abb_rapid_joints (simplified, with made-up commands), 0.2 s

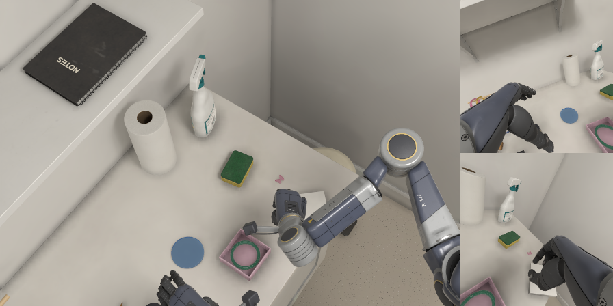R joints 30 98 -101 103 52 -104 136, 531 -199 164, 30 -7 -95, 45 -87 20, 6, tips 15 31 123, 16 60 124, 6 44 73, -10 40 66, -22 39 59. L joints 25 50 -38 113 25 -89 43, 548 101 259, 32 -34 -88, -95 -7 -32, 96, tips 15 12 123, 21 -106 124, 4 -106 125, -13 -107 122, -28 -104 102. Torso joints 635. Camera 211 310 1523, 33 -37 -87, -81 -59 -5
T_ROB_R: MoveAbsJ [30.3,97.7,-100.6,102.7,51.7,-104.1,136.0], v10, fine, tool0;
T_ROB_R: g_MoveTo 5.8;
T_ROB_R: Set_thumb [15.2,31.3,123.1];
T_ROB_R: Set_index [16.0,60.5,124.1];
T_ROB_R: Set_middle [6.0,43.7,73.2];
T_ROB_R: Set_ring [-10.0,40.1,65.6];
T_ROB_R: Set_little [-21.5,38.9,59.3];
T_ROB_L: MoveAbsJ [25.2,50.2,-38.0,113.3,25.5,-89.5,42.7], v10, fine, tool0;
T_ROB_L: g_MoveTo 96.0;
T_ROB_L: Set_thumb [15.0,12.0,123.1];
T_ROB_L: Set_index [21.1,-105.6,124.2];
T_ROB_L: Set_middle [4.0,-106.2,125.3];
T_ROB_L: Set_ring [-12.6,-106.9,121.5];
T_ROB_L: Set_little [-28.2,-104.3,102.2];
Set_torso [635.5];

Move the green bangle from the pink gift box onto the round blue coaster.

T_ROB_R: MoveAbsJ [21.1,95.3,-106.7,95.2,48.3,-102.2,132.5], v300, fine, tool0;
T_ROB_R: g_MoveTo 0.0;
T_ROB_R: Set_thumb [16.2,47.3,118.1];
T_ROB_R: Set_index [18.0,45.5,119.1];
T_ROB_R: Set_middle [6.0,43.7,70.2];
T_ROB_R: Set_ring [-10.0,40.1,62.6];
T_ROB_R: Set_little [-20.5,38.9,56.4];
T_ROB_L: MoveAbsJ [25.1,50.4,-37.9,113.3,25.6,-89.6,42.7], v10, fine, tool0;
